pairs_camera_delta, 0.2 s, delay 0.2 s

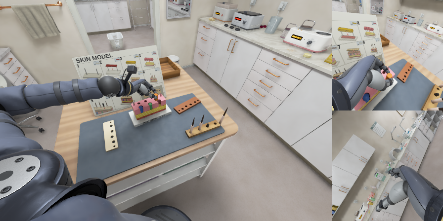R 567 12 37, 59 -59 55, 80 50 -32, 96, tips 15 -12 123, 21 106 124, 4 106 125, -13 107 122, -28 104 102. L -54 -76 617, 72 47 51, 2 72 -69, 6, tips 15 -32 124, 15 -61 125, 7 -45 62, -10 -43 56, -22 -42 51. Base. Head 25 47. Camera 558, 0 -69 -73

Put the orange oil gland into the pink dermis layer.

R: position x=+0 y=+0 z=+0 | L: position x=+13 y=-2 z=+22 rotation rx=+0.5 ry=-1.7 rz=-1.8 grip=-6 thumb thumb_x=+1 thumb_y=-10 thumb_z=-3 index index_x=+2 index_y=+10 index_z=-3 middle middle_x=+0 middle_y=+0 middle_z=+1 ring ring_x=+0 ring_y=+1 ring_z=+0 little little_x=+1 little_y=+1 little_z=+0 | head pan=-0.1 tilt=+0.0
